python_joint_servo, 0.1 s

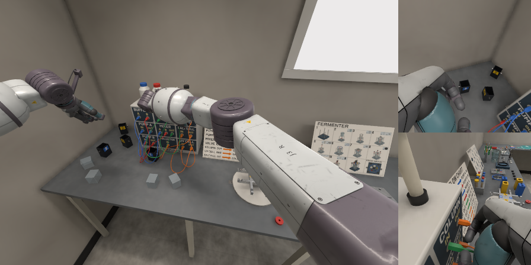R joints 100 -7 -100 43 -121 101 -15, 905 57 1064, 49 -5 -87, -26 -96 -10, 7, tips 25 39 133, 26 78 136, 8 54 92. L joints 101 67 -83 100 -117 75 -62, 781 423 1185, 38 -45 -81, -37 -88 31, 6, tips 24 -39 133, 26 -77 135, 9 -54 93. Torso joints 541. Base. Camera 152 -6 1537, 81 -6 -58, -7 -100 0
right.servo_j([1.747, -0.114, -1.748, 0.747, -2.110, 1.768, -0.265])
right.gripper.move(0.007)
right.move_thumb(0.025, 0.039, 0.133)
right.move_index(0.026, 0.078, 0.136)
right.move_middle(0.008, 0.054, 0.092)
left.servo_j([1.756, 1.164, -1.440, 1.750, -2.037, 1.300, -1.080])
left.gripper.move(0.006)
left.move_thumb(0.024, -0.039, 0.133)
left.move_index(0.026, -0.077, 0.135)
left.move_middle(0.009, -0.054, 0.093)
torso.move(0.541)
base.move(0.000, 0.000, 0.000)

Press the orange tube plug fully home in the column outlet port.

right.servo_j([1.773, -0.067, -1.731, 0.853, -2.098, 1.789, -0.232])
right.move_thumb(0.024, 0.039, 0.133)
right.move_middle(0.008, 0.054, 0.093)
left.servo_j([1.757, 1.164, -1.440, 1.753, -2.038, 1.302, -1.078])
